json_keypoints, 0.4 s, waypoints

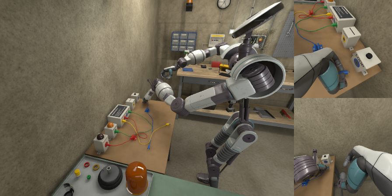R 604 -402 216, 22 60 -77, 94 -35 -1, 12, tips 24 36 133, 26 81 135, 9 54 93. L 779 -231 24, 47 -44 -77, -15 -89 42, 0, tips 24 -42 134, 27 -69 136, 9 -56 78. Base. Camera 388 1070 803, 24 -84 -49, -96 -27 -1
{"right": {"points": [578.2, -474.1, 307.6, 589.6, -396.1, 215.8, 619.1, -407.1, 215.5], "thumb": [24.5, 35.6, 133.3], "index": [25.9, 81.0, 135.1], "middle": [8.9, 54.0, 92.8]}, "left": {"points": [722.7, -178.4, 115.8, 777.6, -240.2, 28.2, 780.6, -222.3, 19.8], "thumb": [24.1, -42.3, 133.7], "index": [27.2, -68.9, 135.9], "middle": [8.6, -56.2, 78.5]}, "base": [0.0, 0.0, 0.000]}

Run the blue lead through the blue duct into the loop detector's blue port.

{"right": {"points": [578.2, -474.4, 308.1, 589.5, -396.2, 216.5, 619.2, -407.2, 216.2], "thumb": [24.5, 35.7, 133.3], "index": [25.9, 81.4, 135.0], "middle": [8.9, 54.0, 92.9]}, "left": {"points": [723.8, -174.6, 127.2, 787.3, -229.6, 40.9, 785.9, -212.2, 31.1], "thumb": [25.5, -55.3, 127.5], "index": [29.7, -56.3, 128.7], "middle": [8.6, -56.2, 78.6]}, "base": [0.0, 0.1, 0.000]}
